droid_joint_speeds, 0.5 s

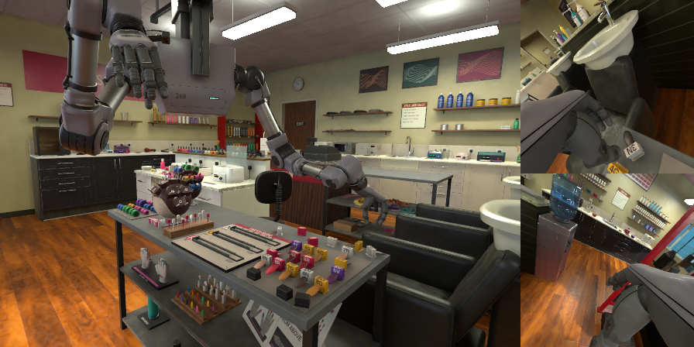R joints 39 21 114 -151 109 -166, 541 -209 504, 6 12 -99, 100 3 7, 96, tips 15 -12 123, 26 105 124, 5 106 125, -16 106 122, -40 102 103. L joints 1 26 82 -10 -74 79, 419 551 137, 0 -1 -100, -26 -96 1, 33, tips 15 -23 125, 23 -71 125, 5 -71 125, -11 -40 66, -27 -38 60. Torso joints 603. Base. Camera 1115 -271 431, -88 45 -13, 45 89 1

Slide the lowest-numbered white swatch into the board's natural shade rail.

[0.00, 0.00, 0.00, 0.00, 0.00, 0.00, 0.00, 0.000, 0.000, 0.000, 0.000, 0.000, 0.000, 0.000, 0.000, 0.000, 0.000, 0.000, 0.000, 0.000, 0.000, 0.000, 0.15, -0.16, -0.64, -0.23, 0.49, 0.13, 0.66, 0.000, 0.000, 0.000, 0.000, 0.000, 0.000, 0.000, 0.000, 0.000, 0.000, 0.000, 0.000, 0.000, 0.000, 0.000, 0.000, 0.000, 0.000, 0.000]
